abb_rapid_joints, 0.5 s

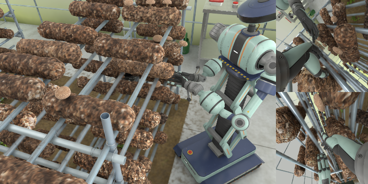R joints -48 13 -1 114 23 48 131, 288 -285 989, 59 31 75, 76 -52 -39, 0, tips 56 103 75, 24 99 126, 6 90 126, -12 94 121. L joints 34 12 -70 106 -137 23 66, 429 -227 1021, 73 -68 6, 63 70 33, 58, tips 15 -10 124, 21 -84 125, 4 -84 125, -13 -84 122. Torso joints 493. Camera 1104 816 2036, -28 -69 -67, -90 43 -6
T_ROB_R: MoveAbsJ [-47.7,13.4,-1.3,114.1,23.3,47.6,130.5], vmax, fine, tool0;
T_ROB_R: g_MoveTo 0.0;
T_ROB_R: Set_thumb [55.6,103.2,75.3];
T_ROB_R: Set_index [23.6,98.6,126.3];
T_ROB_R: Set_middle [5.9,89.5,126.1];
T_ROB_R: Set_ring [-12.5,94.2,121.3];
T_ROB_L: MoveAbsJ [34.3,12.2,-69.5,105.9,-136.8,23.0,66.1], vmax, fine, tool0;
T_ROB_L: g_MoveTo 58.2;
T_ROB_L: Set_thumb [15.0,-10.4,124.3];
T_ROB_L: Set_index [21.0,-83.5,125.4];
T_ROB_L: Set_middle [3.7,-83.6,125.0];
T_ROB_L: Set_ring [-12.7,-84.2,121.7];
Set_torso [492.6];

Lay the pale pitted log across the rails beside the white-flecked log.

T_ROB_R: Set_middle [6.0,89.1,126.2];
T_ROB_R: Set_ring [-12.5,94.1,121.3];
T_ROB_L: MoveAbsJ [27.9,22.6,-69.4,116.4,-138.8,21.5,65.5], vmax, fine, tool0;
T_ROB_L: g_MoveTo 96.0;
T_ROB_L: Set_thumb [14.9,11.1,123.4];
T_ROB_L: Set_index [21.1,-102.5,125.0];
T_ROB_L: Set_middle [3.7,-104.6,125.1];
T_ROB_L: Set_ring [-12.7,-105.4,121.9];
